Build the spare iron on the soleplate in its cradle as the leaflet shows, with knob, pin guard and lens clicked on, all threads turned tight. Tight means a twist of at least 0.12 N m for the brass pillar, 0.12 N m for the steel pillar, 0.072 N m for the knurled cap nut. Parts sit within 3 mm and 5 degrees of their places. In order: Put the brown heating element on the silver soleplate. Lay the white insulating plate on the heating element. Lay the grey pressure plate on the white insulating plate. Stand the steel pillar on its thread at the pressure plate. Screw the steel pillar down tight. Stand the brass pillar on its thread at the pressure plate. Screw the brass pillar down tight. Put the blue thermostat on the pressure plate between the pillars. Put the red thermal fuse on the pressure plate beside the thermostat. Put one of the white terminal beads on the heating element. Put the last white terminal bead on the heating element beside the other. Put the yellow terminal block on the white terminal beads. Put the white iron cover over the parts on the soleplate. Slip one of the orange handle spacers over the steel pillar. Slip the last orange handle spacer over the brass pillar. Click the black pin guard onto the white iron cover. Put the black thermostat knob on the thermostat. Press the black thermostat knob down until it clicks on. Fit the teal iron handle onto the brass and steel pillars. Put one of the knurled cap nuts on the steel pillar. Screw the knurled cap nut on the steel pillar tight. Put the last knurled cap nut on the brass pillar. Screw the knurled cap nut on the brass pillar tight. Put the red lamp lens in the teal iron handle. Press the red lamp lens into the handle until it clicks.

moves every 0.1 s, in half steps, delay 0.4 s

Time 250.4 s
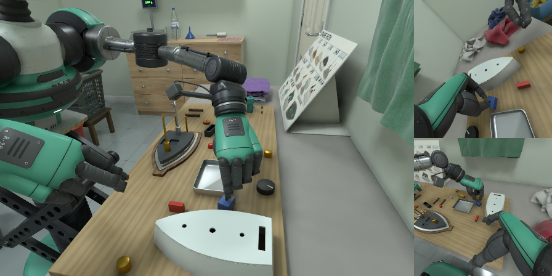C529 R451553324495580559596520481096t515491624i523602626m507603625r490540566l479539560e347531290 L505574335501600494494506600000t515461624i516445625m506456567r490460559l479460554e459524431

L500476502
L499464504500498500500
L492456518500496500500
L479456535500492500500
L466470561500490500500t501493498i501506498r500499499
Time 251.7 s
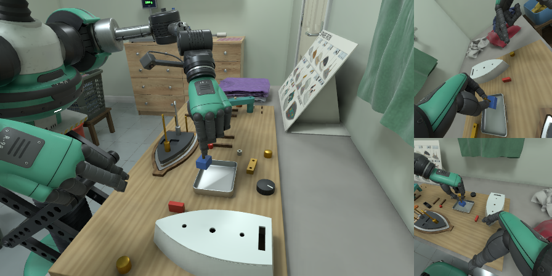C529 R451553324495580560596520481096t515491624i523602626m507603625r490540566l479539560e347531290 L493563357504600493480507598000t515461624i516445625m506455564r490458557l478458552e467512465

L453498582502486502500
L462506568502490502500
L473516551502492502500
L484524530502494500500
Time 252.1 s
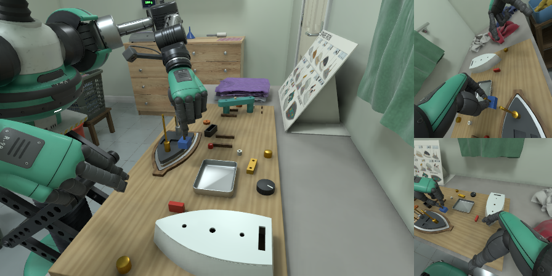C529 R451553324495580560596520481096t515491624i523602626m507603625r490540566l479539560e347531290 L482561376504600493468508594000t516460624i516446625m506455563r490457556l478458551e464506486

L494528512t501490497i502511496
L498518502t500494498i501507497e501502496
L500506500t500495499i501506498e501498496
Li501505498m500500501r500500501l500501501e500498500
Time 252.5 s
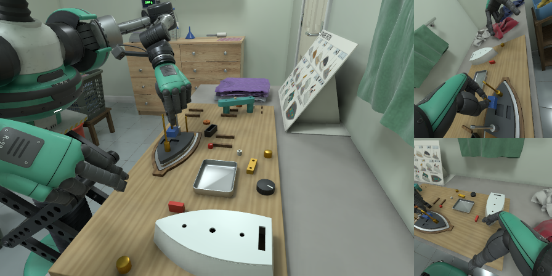C529 R451553324495580560596520481096t515491624i523602626m507603625r490540566l479539560e347531290 L474562391505600494460508591000t516460624i516446625m506455563r490457556l478458551e458506501

Lt501494498
L500500500500500502500
L502508502501504504500
L504514501499506504500
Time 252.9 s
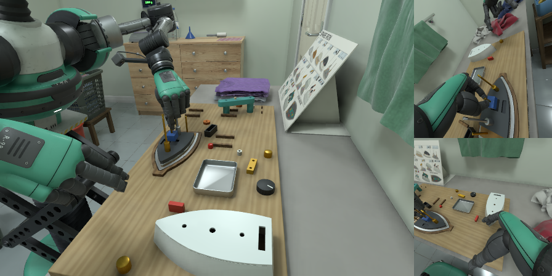C529 R451553324495580560596520481096t515491624i523602626m507603625r490540566l479539560e347531290 L473566392505600494459507591000t515461624i516446625m506455563r490457556l478458551e457507502

L502510502498504502500
L500506502
L500504500
L500506500
